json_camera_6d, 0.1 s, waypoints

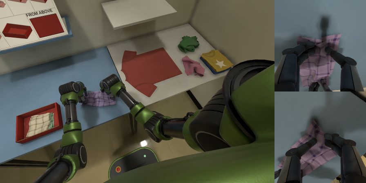R -196 26 941, 1 51 86, 79 52 -32, 18, tips 0 -17 144, 12 18 145, -12 19 145. L -368 44 930, 1 51 86, -6 -86 51, 25, tips 0 21 144, 12 -23 145, -12 -20 145. Base. Camera 842, 0 -50 -86
{"right": {"position": [-0.196, 0.026, 0.941], "rotation": [0.612, -0.684, 0.398, 0.791, 0.522, -0.320], "gripper": 0.018, "thumb": [0.000, -0.017, 0.144], "index": [0.012, 0.018, 0.145], "middle": [-0.012, 0.019, 0.145]}, "left": {"position": [-0.368, 0.044, 0.930], "rotation": [-0.998, 0.051, -0.023, -0.055, -0.857, 0.513], "gripper": 0.025, "thumb": [0.000, 0.021, 0.144], "index": [0.012, -0.023, 0.145], "middle": [-0.012, -0.020, 0.145]}, "base": [0.000, 0.000, 0.000]}

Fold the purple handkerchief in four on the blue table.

{"right": {"position": [-0.196, 0.027, 0.942], "rotation": [0.608, -0.688, 0.396, 0.794, 0.515, -0.324], "gripper": 0.022, "thumb": [0.000, -0.019, 0.145], "index": [0.012, 0.020, 0.146], "middle": [-0.012, 0.021, 0.146]}, "left": {"position": [-0.369, 0.045, 0.932], "rotation": [-0.998, 0.051, -0.022, -0.055, -0.856, 0.514], "gripper": 0.027, "thumb": [0.000, 0.022, 0.145], "index": [0.012, -0.023, 0.146], "middle": [-0.012, -0.020, 0.146]}, "base": [0.000, 0.000, 0.000]}
